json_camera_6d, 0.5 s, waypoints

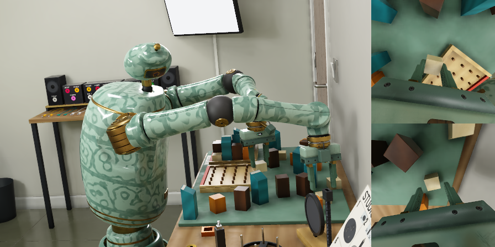R 416 186 1537, 12 99 10, 99 -13 9, 54. L 253 134 1735, 11 97 22, -97 15 -17, 37. Base. Camera 638, -10 -97 -23
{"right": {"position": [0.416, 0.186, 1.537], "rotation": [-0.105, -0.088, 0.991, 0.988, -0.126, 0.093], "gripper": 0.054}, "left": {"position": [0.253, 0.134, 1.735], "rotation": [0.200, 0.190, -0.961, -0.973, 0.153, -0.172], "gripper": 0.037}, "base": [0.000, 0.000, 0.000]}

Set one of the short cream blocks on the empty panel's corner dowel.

{"right": {"position": [0.416, 0.186, 1.537], "rotation": [-0.105, -0.088, 0.991, 0.988, -0.126, 0.093], "gripper": 0.054}, "left": {"position": [0.132, 0.144, 1.735], "rotation": [-0.050, 0.223, -0.974, -0.993, 0.091, 0.072], "gripper": 0.000}, "base": [0.000, 0.000, 0.000]}
